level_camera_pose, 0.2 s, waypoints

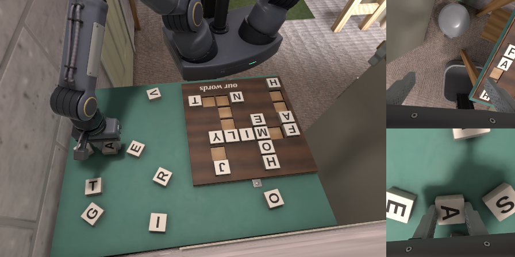R -246 596 267, 0 100 0, -100 0 -8, 41. L 510 371 424, 0 100 0, -92 0 -38, 110. Base. Camera 615, 1 88 48, 100 -1 0
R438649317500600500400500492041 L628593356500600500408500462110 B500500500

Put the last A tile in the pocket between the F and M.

R438649317501600500400501492033 L627593356500600500408500462110
